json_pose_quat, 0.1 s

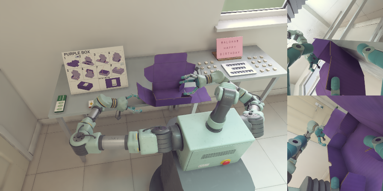R 477 -39 912, 4 99 -16, 1 -16 -99, 110, tips 0 -63 147, 55 32 147, -55 32 147. L 399 286 851, 14 -87 -46, 33 48 -81, 85, tips 0 51 146, 44 -25 147, -43 -24 147. Base. Camera -358 354 1724, 69 -10 -72, -16 -99 -2
{"right": {"position": [0.477, -0.039, 0.912], "rotation": [0.646, -0.763, 0.012, -0.019], "gripper": 0.110, "thumb": [0.000, -0.063, 0.147], "index": [0.055, 0.032, 0.147], "middle": [-0.055, 0.032, 0.147]}, "left": {"position": [0.399, 0.286, 0.851], "rotation": [0.146, 0.107, 0.849, -0.497], "gripper": 0.085, "thumb": [0.000, 0.051, 0.146], "index": [0.044, -0.025, 0.147], "middle": [-0.043, -0.024, 0.147]}, "base": [0.000, 0.000, 0.000]}

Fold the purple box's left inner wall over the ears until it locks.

{"right": {"position": [0.478, -0.039, 0.904], "rotation": [0.648, -0.762, 0.017, -0.015], "gripper": 0.119, "index": [0.058, 0.043, 0.145], "middle": [-0.056, 0.037, 0.145]}, "left": {"position": [0.422, 0.267, 0.865], "rotation": [0.193, 0.262, 0.823, -0.465], "index": [0.044, -0.026, 0.146], "middle": [-0.044, -0.026, 0.146]}}
